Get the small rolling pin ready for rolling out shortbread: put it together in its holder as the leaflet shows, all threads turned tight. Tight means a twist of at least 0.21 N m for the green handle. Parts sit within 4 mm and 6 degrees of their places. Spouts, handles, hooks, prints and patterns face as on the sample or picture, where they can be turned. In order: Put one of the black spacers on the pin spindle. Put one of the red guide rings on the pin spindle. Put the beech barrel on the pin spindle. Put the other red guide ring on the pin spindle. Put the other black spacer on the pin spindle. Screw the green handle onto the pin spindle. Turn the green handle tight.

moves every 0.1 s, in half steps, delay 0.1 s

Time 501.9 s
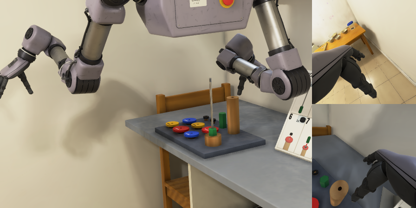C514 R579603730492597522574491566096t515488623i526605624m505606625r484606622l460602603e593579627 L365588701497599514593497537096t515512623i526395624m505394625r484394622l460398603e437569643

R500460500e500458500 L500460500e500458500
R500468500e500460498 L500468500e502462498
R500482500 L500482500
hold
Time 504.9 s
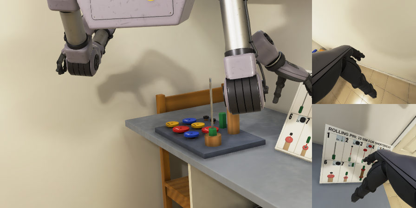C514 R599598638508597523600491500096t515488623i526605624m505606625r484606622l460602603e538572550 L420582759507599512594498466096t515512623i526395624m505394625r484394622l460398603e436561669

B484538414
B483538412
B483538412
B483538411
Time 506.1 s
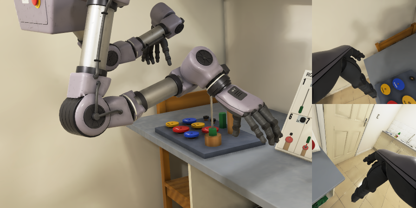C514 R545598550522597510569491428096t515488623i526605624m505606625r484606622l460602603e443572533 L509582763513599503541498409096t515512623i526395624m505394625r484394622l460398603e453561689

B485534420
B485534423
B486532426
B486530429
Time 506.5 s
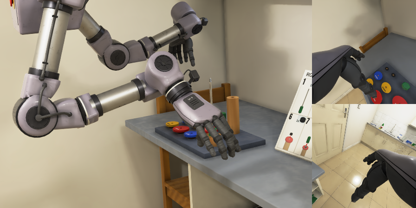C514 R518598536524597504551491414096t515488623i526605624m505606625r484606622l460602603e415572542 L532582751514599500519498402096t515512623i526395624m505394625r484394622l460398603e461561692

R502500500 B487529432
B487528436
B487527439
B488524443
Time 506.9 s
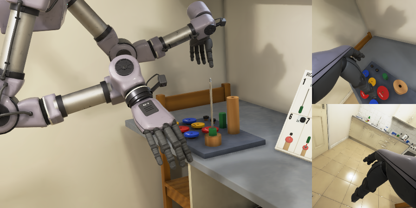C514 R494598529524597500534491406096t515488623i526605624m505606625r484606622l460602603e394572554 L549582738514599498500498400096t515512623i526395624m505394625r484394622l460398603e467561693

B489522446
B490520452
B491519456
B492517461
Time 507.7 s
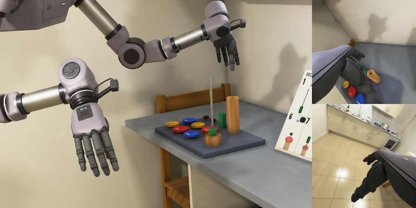C514 R463598526523597494510491401096t515488623i526605624m505606625r484606622l460602603e372572575 L565582716513599494476498403096t515512623i526395624m505394625r484394622l460398603e476561692

B497506485
B498504491
B499502496
hold
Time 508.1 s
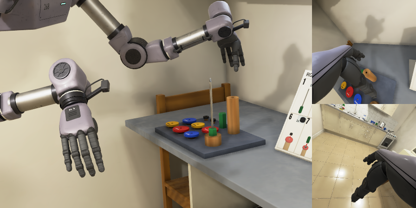C514 R459598526523597493507491401096t515488623i526605624m505606625r484606622l460602603e370572578 L567582714513599494473497404096t515512623i526395624m505394625r484394622l460398603e477562692

hold
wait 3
Lm500512501r501507501l500501500
Lm500543488r503533498l504518506
Lm500558464r505561474l510548499
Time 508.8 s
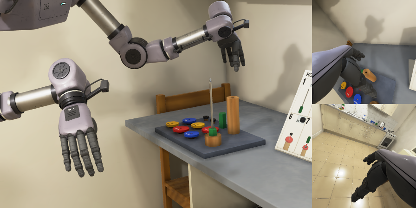C514 R459598526523597493507491401096t515488623i526605624m505606625r484606622l460602603e370572578 L567582713513599494473497404096t515512623i526395624m505402626r484399622l461400604e477562692

Li500501500m500543455r504554453l512561473
Lm500519466r502529451l508542454
Lr500507473l502515460
Lm500502493
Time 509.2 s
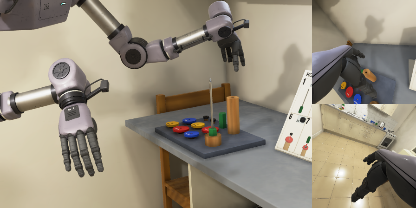C514 R459598526523597493507491401096t515488623i526605624m505606625r484606622l460602603e370572578 L567582713513599494473497404072t515512623i526396625m505455580r489460574l473463571e477562692

Lm500501495r500500495l500500494
L497506507500498500500t500497501i499507501
L488520523500496498500t500494501i499511501
L480536543499492494500t500491501i499512501l500500499
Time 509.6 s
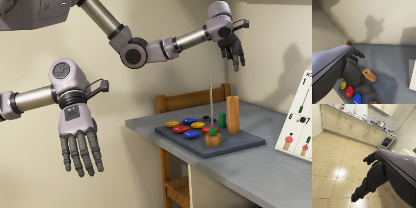C514 R459598526523597493507491401096t515488623i526605624m505606625r484606622l460602603e370572578 L566584715513599494474497403065t515509624i525403626m505457574r489460566l473463560e476562694

L472550561498488492500t500490500i499511500
L468560572498486492500t500490500i499510500
L465564577498486492500t500489500i499511500
L465566577498486490500t500489500i499510500
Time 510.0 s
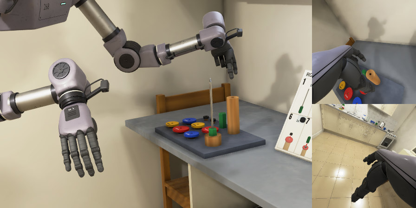C514 R459598526523597493507491401096t515488623i526605624m505606625r484606622l460602603e370572578 L561594728519598494482497402047t515498624i524415626m505457574r489460566l473463559e466567706

L465564577500484490500t500489500i499511500
L465564577500484490500t500489500i499511500
L465564577498484492500t500490500i500505500
L464566579498484492500t500492500i500504500
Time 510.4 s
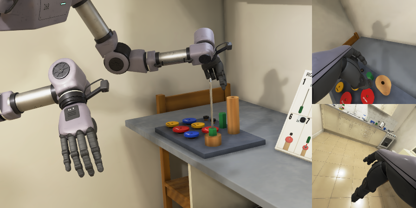C514 R459598526523597493507491401096t515488623i526605624m505606625r484606622l460602603e370572578 L554608744526596496493498400027t515485624i523428626m505457574r489460566l473463559e456568717

L465564577498486490500t500501500i500505499
L464568579500486490500t501491499i499514497m500500498r500500498l500499498
L465564577500484490500t500499500i500499500m500499500r500500499l500499500
L467562574498484492500i500497501m500500501r500500501l500500501
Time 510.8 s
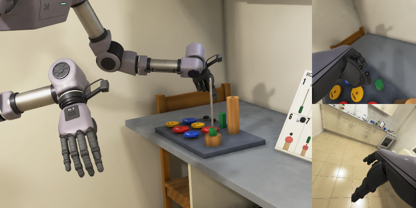C514 R459598526523597493507491401096t515488623i526605624m505606625r484606622l460602603e370572578 L546624763534594498505496400014t516476624i522438624m505457573r489460565l473462558e450567726

L466562573498486492500t499500500i500493501m500500501r500500501
L472552563500488492500
L479538545501490494500
L487522527
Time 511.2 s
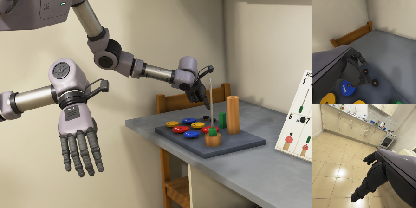C514 R459598526523597493507491401096t515488623i526605624m505606625r484606622l460602603e370572578 L540634775538592501514495401018t515477624i522431625m505457574r489460566l473462560e449566729

L494510511
L499504504500498500500
hold
L500500498500500500500
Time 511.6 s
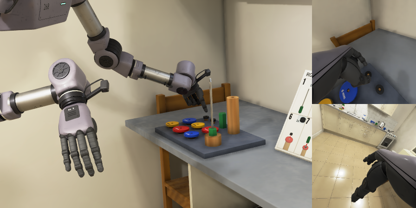C514 R459598526523597493507491401096t515488623i526605624m505606625r484606622l460602603e370572578 L539636778539592501516495401018t515477624i522431625m505457574r489460566l473462560e450566729

L500498498
hold
hold
hold
L500520502
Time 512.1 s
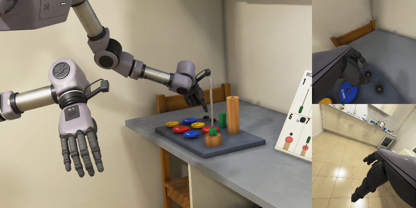C514 R459598526523597493507491401096t515488623i526605624m505606625r484606622l460602603e370572578 L539636778539592501515495401018t515477624i522431625m505457574r489460566l473462560e450566729

L503538504
L502542500
L500534500t500499500
L498524500t500496500i500503500
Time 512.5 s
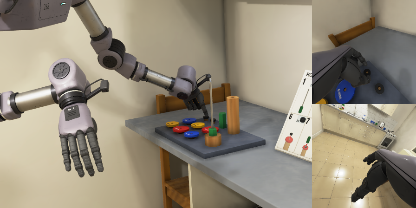C514 R459598526523597493507491401096t515488623i526605624m505606625r484606622l460602603e370572578 L539644778539592501515495401018t515477624i522431625m505457574r489460566l473462560e455566725

L500512500
Lt500496500i500503500
Lt500497500i500503500
Lt500497500i500503500
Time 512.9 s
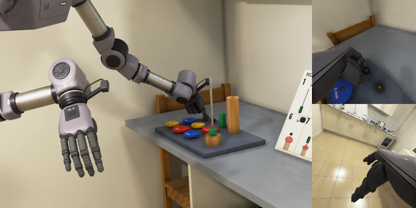C514 R459598526523597493507491401096t515488623i526605624m505606625r484606622l460602603e370572578 L539646778539592501515495401012t515472624i522434625m505457574r489460566l473462560e456566724

Lt500497500i500503500
Lt500501500i500499500
Lt501496499i500504499m500500498r500500498l500500498
L500498500m500500497r500500497
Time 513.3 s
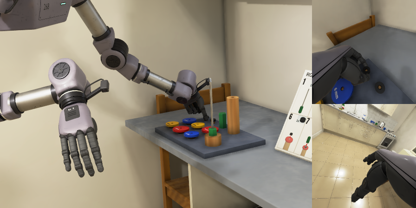C514 R459598526523597493507491401096t515488623i526605624m505606625r484606622l460602603e370572578 L539645778539592501515495401011t515472624i522435625m505457574r489460566l473462560e456566724

L500482500t501495499i500505499m500500497r500500497l500500497
L499462496m500500497r500500497
L496440482500502500500m500500497r500500497l500500498
L492428461500506500500m500500497l500500498
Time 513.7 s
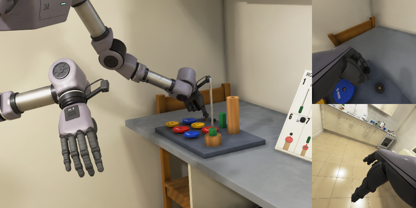C514 R459598526523597493507491401096t515488623i526605624m505606625r484606622l460602603e370572578 L539640777539592501515495401009t515471624i522436625m505456570r489460562l473462557e450566728

L486428435500510500500t500495499m500500497r500499498
L483434418498512500500
L483438410498512500500i500505499r500499499l500499499
L483438408500512500500
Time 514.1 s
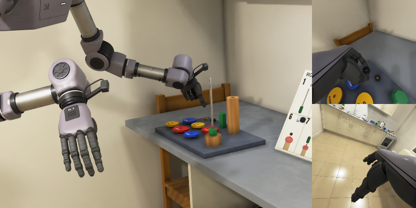C514 R459598526523597493507491401096t515488623i526605624m505606625r484606622l460602603e370572578 L536624761539592498508495400009t514470624i522436625m505456567r488459560l473462555e438568730

L482438406500512500500
L485438407498512500500
L488438406498514500500
L493440408500514500500
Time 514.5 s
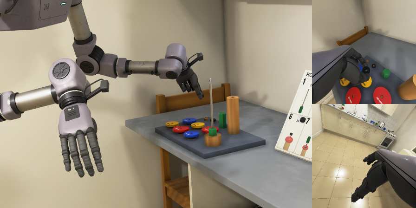C514 R459598526523597493507491401096t515488623i526605624m505606625r484606622l460602603e370572578 L533612744539592495500495400009t514470624i522436625m505456567r488459559l473462554e432572724

L496438405500512500500
L498436404500512500500
L501438406498512500500
L503440407498512500500
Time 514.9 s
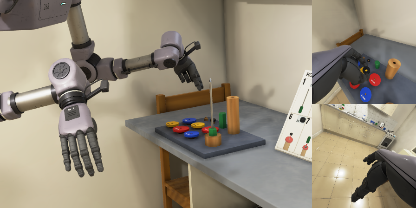C514 R459598526523597493507491401096t515488623i526605624m505606625r484606622l460602603e370572578 L532597722538592491490495401009t514470624i522436625m505456567r488459559l473462554e433577707

L507440409500512500500
L507446419500512500500
L505458436500510500500
L503470454500506500500
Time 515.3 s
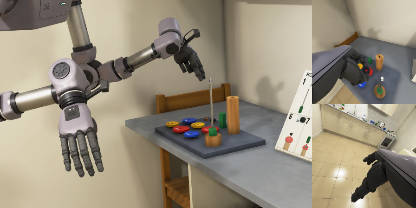C514 R459598526523597493507491401096t515488623i526605624m505606625r484606622l460602603e370572578 L533587706537592488482495402009t514470624i522436625m505456567r488459559l473462554e437577686

L501486477t502495499l500499499
L501496494
hold
hold
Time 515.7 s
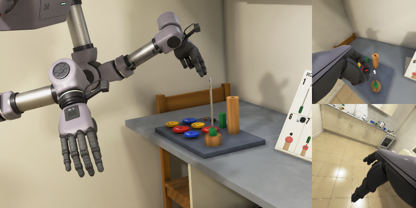C514 R459598526523597493507491401096t515488623i526605624m505606625r484606622l460602603e370572578 L533584701537592488481495402009t515470624i522436625m505456567r488459559l472461553e438577682

hold
hold
hold
L518502490
L537502482502500498500
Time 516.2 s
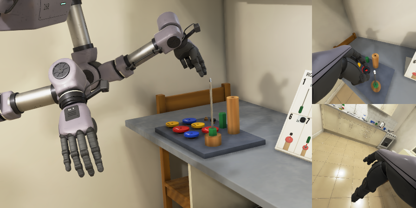C514 R459598526523597493507491401096t515488623i526605624m505606625r484606622l460602603e370572578 L534584701537592488481495402009t515470624i522436625m505456567r488459559l472461553e439577681

L534506485
L515512493
L504516497
L502514500
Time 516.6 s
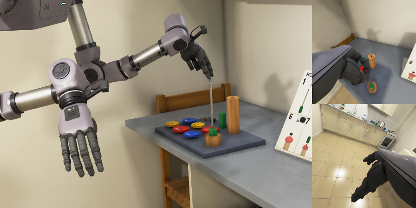C514 R459598526523597493507491401096t515488623i526605624m505606625r484606622l460602603e370572578 L539586699538592489481496402009t515470624i522436625m505456567r488459559l472461553e442576680

L500510502
L500506502498500500500
L500504500495500503500
L500502502
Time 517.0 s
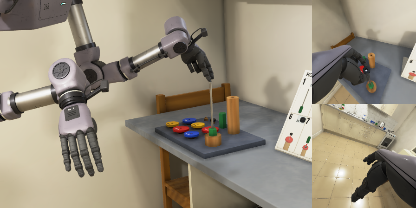C514 R459598526523597493507491401096t515488623i526605624m505606625r484606622l460602603e370572578 L539588699537592487481493402009t515470624i522436625m505456567r488459559l472461553e442576681

L501502504496500501500
L500502502494500501500
L500502502
L500502502496500503500
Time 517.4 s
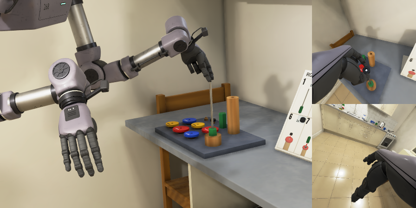C514 R459598526523597493507491401096t515488623i526605624m505606625r484606622l460602603e370572578 L539588699536592484481490402009t515470624i522436625m505456567r488459559l472461553e442576683

L500506500496500503500
L500508500
L500512500
L500514500
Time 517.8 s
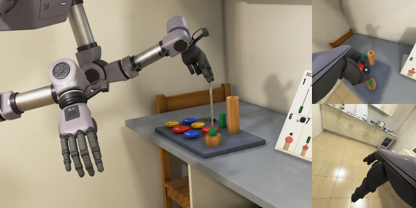C514 R459598526523597493507491401096t515488623i526605624m505606625r484606622l460602603e370572578 L539590699535592483481489402009t515470624i522436625m505456567r488459559l472461553e442576683

L500516500505500497500
L499520496509500496500
L497526495509500496500
L499536496507500496500
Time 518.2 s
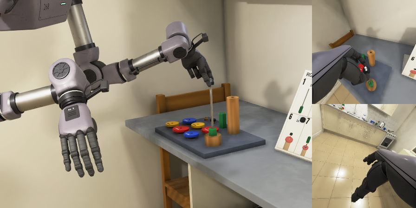C514 R459598526523597493507491401096t515488623i526605624m505606625r484606622l460602603e370572578 L539595699537592488481495402009t515470624i522436625m505456567r488459559l472461553e439577681

L500558500
L500584500
L498598500
L500600500
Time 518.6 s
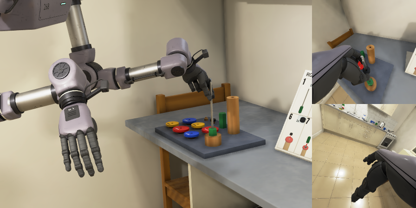C514 R459598526523597493507491401096t515488623i526605624m505606625r484606622l460602603e370572578 L539613699538592489481496402009t515470624i522436625m505456567r488459559l472461553e435577683

L500598500
L498592500
L498570498
L500544500t501497500i500504499
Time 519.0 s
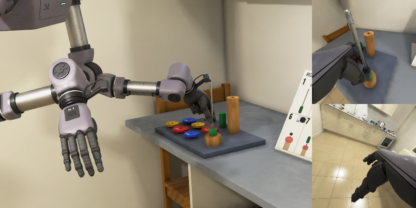C514 R459598526523597493507491401096t515488623i526605624m505606625r484606622l460602603e370572578 L539629699538592489481496402009t515470624i522436625m505456567r488459559l472461553e434578684

L502522500t500499500i500501500
L500510500t500501500i500499500
hold
Lt500501500i500499500
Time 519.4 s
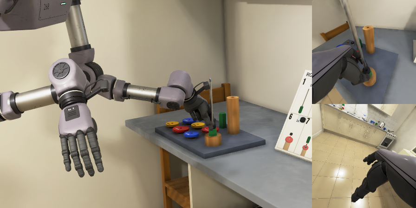C514 R459598526523597493507491401096t515488623i526605624m505606625r484606622l460602603e370572578 L539632699538592489481496402011t515472624i522435626m505456567r488459559l472461553e435578684

L500500500t500501500i500499500
Lt500503500i500497500
Lt500504500i500497500
Li500497500m500500504r500501503l500501503
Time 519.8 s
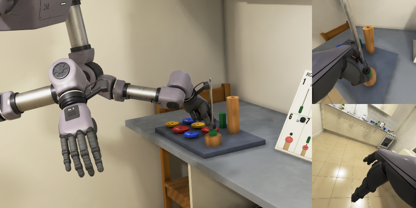C514 R459598526523597493507491401096t515488623i526605624m505606625r484606622l460602603e370572578 L539632699538592489481496402016t514475624i522432626m505456567r488459559l472461553e435578684

L493496504m500500505r500501505l500501504
L476488511t500503500i500497500m500500506r500501505l500501504
L458486525i500498500l500501503
L446492544502498500500t501506500i501495500r500500502l500501502
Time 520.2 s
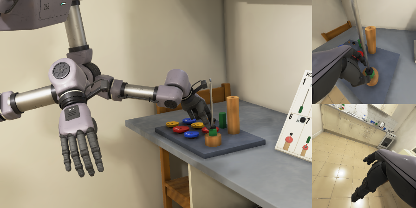C514 R459598526523597493507491401096t515488623i526605624m505606625r484606622l460602603e370572578 L533630702538592489481496402020t514478624i523429626m505457573r489460565l473462558e430578686

L446500563502496500500t501508500i501493500m500500501
L453510579500494500500t500510500i501490500l500500501
L477518587500494500500t500511500i501489500
L508520588500492502500t500511500i501489500
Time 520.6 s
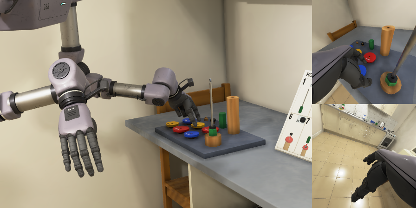C514 R459598526523597493507491401096t515488623i526605624m505606625r484606622l460602603e370572578 L525633719539592491485496401038t515490624i524417626m505457574r489460566l473462559e421578699

L535520580500492502500t500510500i501491500
L558516563500494500500
L560512543500496500500
L548508525500496500500
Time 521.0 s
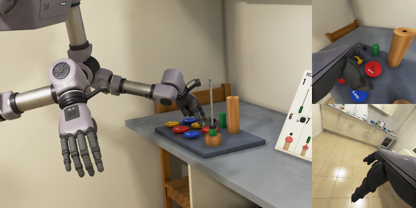C514 R459598526523597493507491401096t515488623i526605624m505606625r484606622l460602603e370572578 L536636731539592492489496401049t515498624i524410626m505457574r489460566l473462559e433576708

L532504514
hold
hold
hold
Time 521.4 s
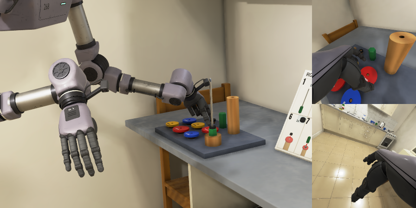C514 R459598526523597493507491401096t515488623i526605624m505606625r484606622l460602603e370572578 L539636732539592492490496401050t515498624i524410626m505457574r489460566l473462559e438576708

hold
hold
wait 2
L500520500
L500538500
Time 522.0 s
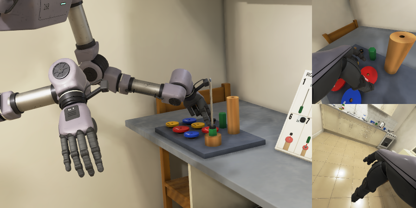C514 R459598526523597493507491401096t515488623i526605624m505606625r484606622l460602603e370572578 L539639733539592492490496401050t515498624i524410626m505457574r489460566l473462559e438576708

L500542500
L502534500t500498500i500501500
L500522500t500495500i499504500
L500510500
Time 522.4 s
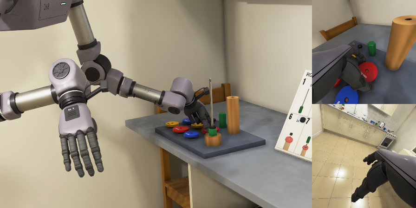C514 R459598526523597493507491401096t515488623i526605624m505606625r484606622l460602603e370572578 L539645732539592492490496401045t515495624i524412626m505457574r489460566l473462559e440576706

Lt500495500i499505500
Lt500496500i499505500
L500500500t500496500
Lt500499500i500502500
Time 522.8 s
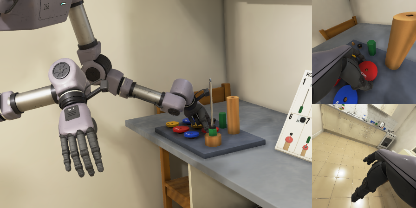C514 R459598526523597493507491401096t515488623i526605624m505606625r484606622l460602603e370572578 L539646732539592492490496401041t515492624i524416626m505457574r489460566l473462559e440576706

Lt501494500i500506500m500500499r500500499l500500499
Lt501490500i499509499m500500497r500500497l500500497
hold
Lt501489500i499510500m500500497r500500497
L500496500i499510500m500500497r500500497l500500498
L500482500m500500497l500500498
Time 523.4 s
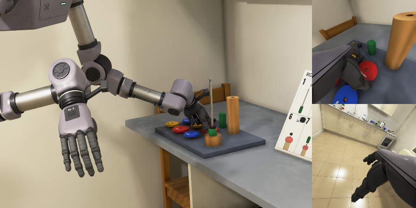C514 R459598526523597493507491401096t515488623i526605624m505606625r484606622l460602603e370572578 L539645732539592492490496401040t514491625i524416626m505457570r489460562l473462556e440576706

L498464500i499510499m500500497r500500497l500500498
L494440501m500500497l500499498
L488420501m500500497r500499497l500499498
L480408500
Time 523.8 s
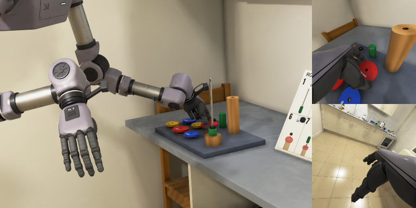C514 R459598526523597493507491401096t515488623i526605624m505606625r484606622l460602603e370572578 L538636733539592493490496401040t514491625i524417626m505456566r489460559l473462554e435576709

L473402498502502502500m500499497r500499498l500499498
L469398490502504502500
L471402478500506500500
L476406462500508500500m500499499r500499499l500499499
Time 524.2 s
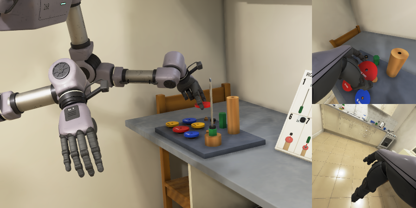C514 R459598526523597493507491401096t515488623i526605624m505606625r484606622l460602603e370572578 L532615731538592493488497401040t514491625i524417626m505456563r488459557l472461552e428575714

L481408449500508500500
L488416435498510500500
L493422426498512500500
L497432419500512500500
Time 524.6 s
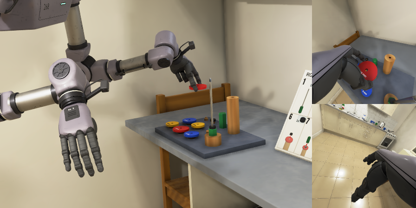C514 R459598526523597493507491401096t515488623i526605624m505606625r484606622l460602603e370572578 L529596719538592489481497402041t514491625i524417626m505455562r488458556l472460551e428577704

L500444424500512500500
L501456438500510500500
L500472461500506500500
L500486480
